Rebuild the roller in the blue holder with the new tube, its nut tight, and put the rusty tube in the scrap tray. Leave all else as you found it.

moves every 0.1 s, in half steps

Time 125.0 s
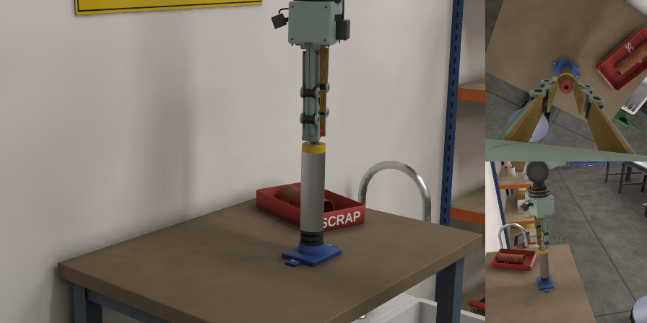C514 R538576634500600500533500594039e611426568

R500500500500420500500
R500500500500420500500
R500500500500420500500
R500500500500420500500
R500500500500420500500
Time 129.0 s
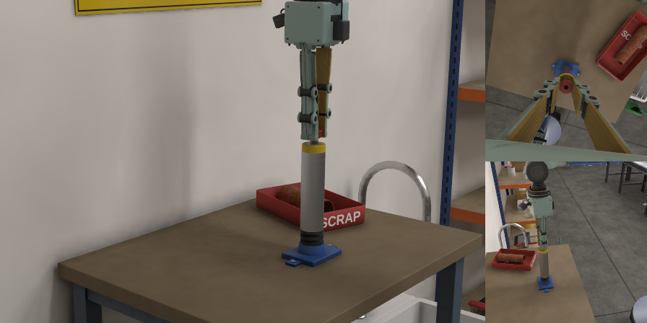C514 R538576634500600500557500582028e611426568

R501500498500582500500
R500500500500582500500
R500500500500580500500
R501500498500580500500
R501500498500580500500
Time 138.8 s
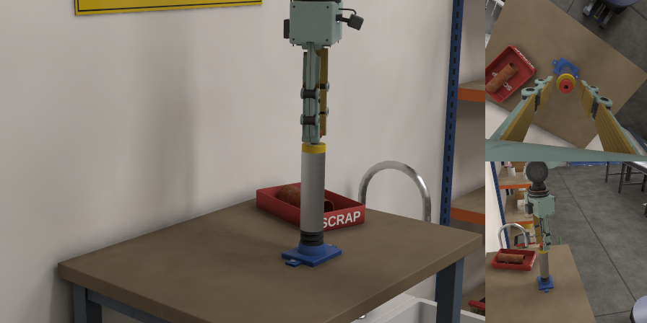C514 R538576634500600500473500404060e611426568

R500478500500500500540
R501454498502500501540
R505434494505500504540
R511432489508500509540
R521440481513500516540
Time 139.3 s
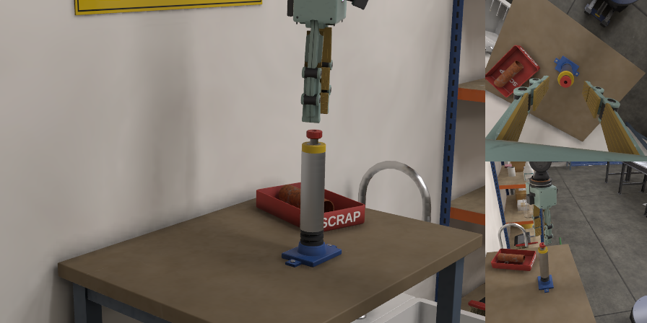C514 R538566633498600502473502404079e617418562

R527450475518500519540
R530464472519500521540
R531470474520500523540
R531474474520500523540
R528476474518500522533
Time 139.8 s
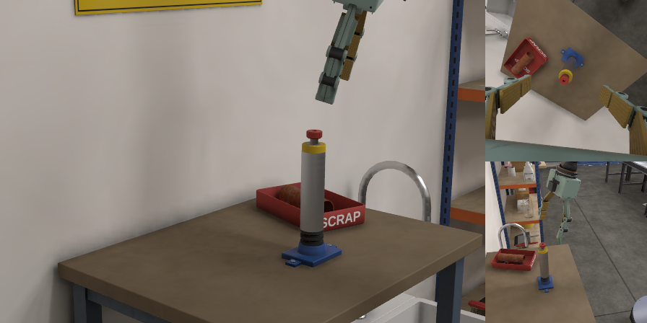C514 R547554626476595522471514405158e635400545

R522482479513500516500
R517488485510500510500
R508494493
hold
hold
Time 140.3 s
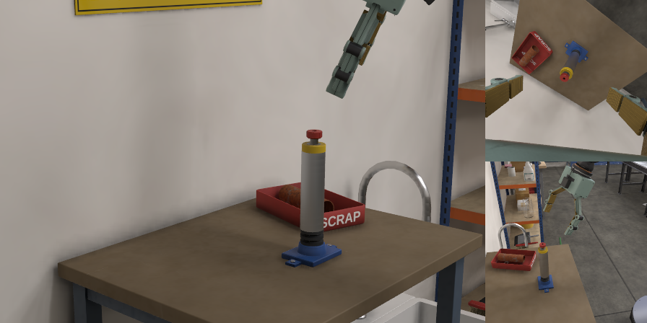C514 R551551622467590530469520407176e642395539

hold
hold
hold
hold
hold
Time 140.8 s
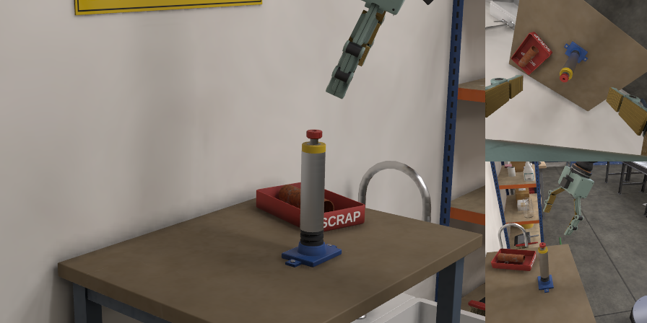C514 R551551622468590529469519407176e642395539

hold
hold
hold
hold
hold
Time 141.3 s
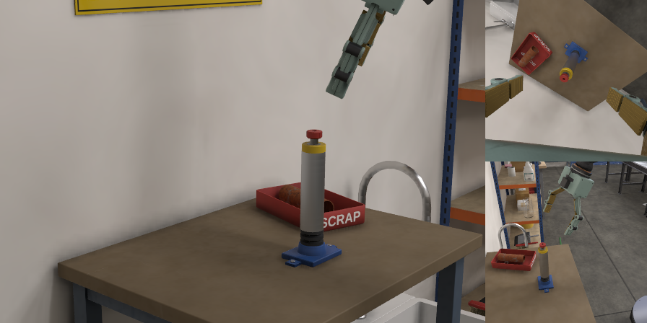C514 R551551622468590529469519407176e642395539

done
